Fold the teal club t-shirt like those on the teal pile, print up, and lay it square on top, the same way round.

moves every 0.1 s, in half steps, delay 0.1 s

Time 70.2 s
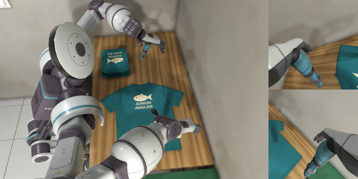C555 R549743355500600500592500539119t521486652i530630654m506630655e449651267 L522739488499600501408500462119t522514652i530370654m506370654e435713571

hold
B497501498
B489504492
B477508485
B464513477
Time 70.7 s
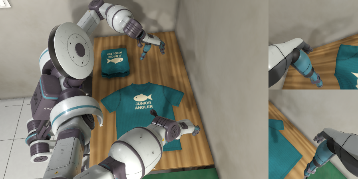C555 R546744353499600500593501538119t521486652i530630654m506630655e446651267 L521740486499600500407499463119t522514652i530370654m506370654e435713570

B454517470
B446521464
B441523461
B438524459
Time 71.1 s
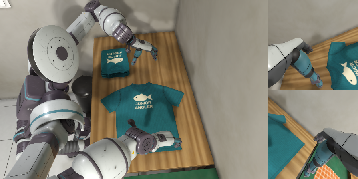C555 R520743338500600500596500529119t521486652i530630654m506630655e416651262 L507739473499600501404500472119t522514652i530370654m506370654e430713565

B437525458
B438525458
B442523460
B448520465
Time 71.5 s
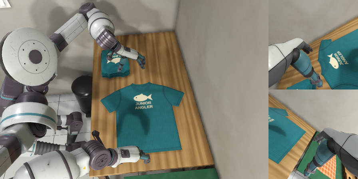C555 R483743323500600500598500518119t521486652i530630654m506630655e372651259 L486739458500600501401500483119t522514652i530370654m506370654e421713559

B455517470
B465513477
B476509484
B488504492
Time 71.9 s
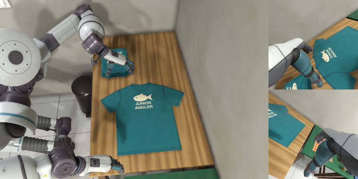C555 R457742315500600500600500510119t521486652i530630654m506630655e338651261 L471739450500600501400500491119t522514652i530370654m506370654e415713555

hold
hold
hold
hold
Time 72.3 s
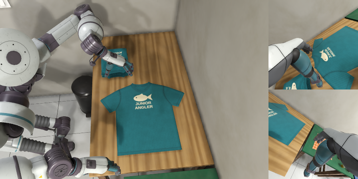C555 R456743314500600500600500509119t521486652i530630654m506630655e333651262 L471739449500600501400500492119t522514652i530370654m506370654e414713555

hold
hold
hold
hold
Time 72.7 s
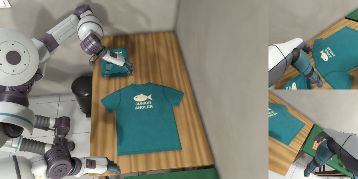C555 R455743315500600500600500509119t521486652i530630654m506630655e333651262 L471739449500600501400500492119t522514652i530370654m506370654e414713555

hold
hold
hold
R500502500 L500502500
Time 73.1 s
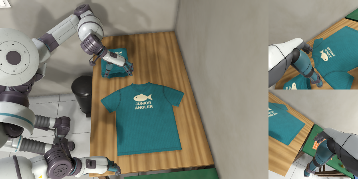C555 R456743315500600500600500509119t521486652i530630654m506630655e333651262 L471739449500600501400500492119t522514652i530370654m506370654e414713555

Re504494499 Le498496501
Re508490497 Le496494501
Re509486495 Le494490502
R500502500e511484494 Le494490502
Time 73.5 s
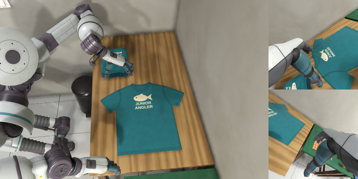C555 R456743315500600500600500509119t521486652i530630654m506630655e334650261 L471739449500600501400500492119t522514652i530370654m506370654e413712555

Re513480494 L500502500e492488503
Re515480493 Le492486503
R500502500e514480491 Le492482503
Re515480489 L500504500e491480503
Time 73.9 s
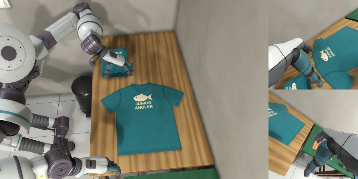C555 R456743315500600500600500509119t521486652i530630654m506630655e336646260 L471739449500600501400500492119t522514652i530370654m506370654e412710555

Re518480485 Le491480503
R500502500e520482483 Le491478503
Re520484483 Le491478503
Re519488481 Le491476503
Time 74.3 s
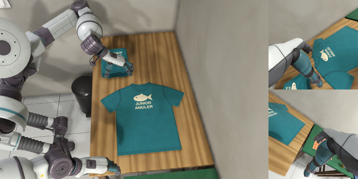C555 R456743315500600500600500509119t521486652i530630654m506630655e340642257 L471739449500600501400500492119t522514652i530370654m506370654e410705555

Re516492480 Le490476501
R500502500e516496478 Le492478501
R499502498e516498478 Le492478501
Re516498478 Le490474501
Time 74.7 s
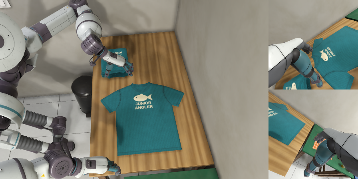C555 R456743315500600500600500509119t521486652i530630654m506630655e343640253 L471739449500600501400500492119t522514652i530370654m506370654e408700556

Re516500478 Le490472501
R498502501e515504476 Le490474501
Re513508477 Le490472501
Re511508477 Le489472499
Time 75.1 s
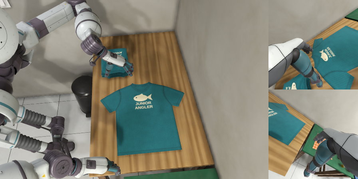C555 R456743315500600500600500509119t521486652i530630654m506630655e346640249 L471740449500600501400500492119t522514652i530370654m506370654e407695556

Re512510479 Le489470499
Re510510480 Le489468499
Re509512482 Le491472499
Re506510485 Le491476499
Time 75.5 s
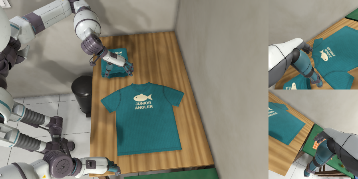C555 R456743315500600500600500509119t521486652i530630654m506630655e349642244 L471740449500600501400500492119t522514652i530370654m506370654e405689556

Re503510489 L498500501e493480498
Re501508491 L500498500e494482500
R498498501e502508493 L500496500e496486499
Re501504496 Le496488499
